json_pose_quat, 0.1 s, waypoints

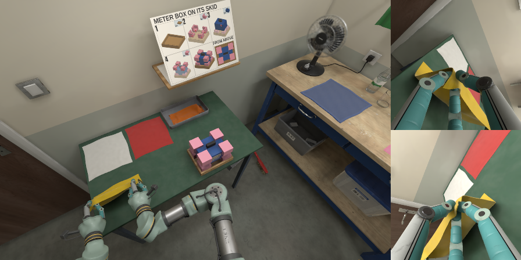R 629 -88 155, 96 0 -29, -29 0 -96, 0, tips 0 -9 148, 4 5 149, -7 5 149. L 628 109 153, 95 1 -30, 30 0 95, 1, tips 0 8 148, 5 -7 148, -6 -7 149. Base. Camera 222 -186 993, 51 -29 -81, -49 -87 0
{"right": {"position": [0.629, -0.088, 0.155], "rotation": [0.420, -0.570, 0.567, -0.421], "gripper": 0.000, "thumb": [0.000, -0.009, 0.148], "index": [0.004, 0.005, 0.149], "middle": [-0.007, 0.005, 0.149]}, "left": {"position": [0.628, 0.109, 0.153], "rotation": [0.417, 0.567, 0.572, 0.421], "gripper": 0.001, "thumb": [0.000, 0.008, 0.148], "index": [0.005, -0.007, 0.148], "middle": [-0.006, -0.007, 0.149]}, "base": [0.000, 0.000, 0.000]}

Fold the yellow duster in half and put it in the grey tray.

{"right": {"position": [0.652, -0.090, 0.189], "rotation": [0.427, -0.565, 0.561, -0.428], "gripper": 0.001, "thumb": [0.000, 0.004, 0.142], "index": [-0.008, -0.005, 0.140], "middle": [0.008, -0.004, 0.140]}, "left": {"position": [0.652, 0.106, 0.189], "rotation": [0.406, 0.579, 0.578, 0.407], "gripper": 0.000, "thumb": [0.000, -0.004, 0.142], "index": [-0.006, 0.003, 0.140], "middle": [0.008, 0.005, 0.140]}}
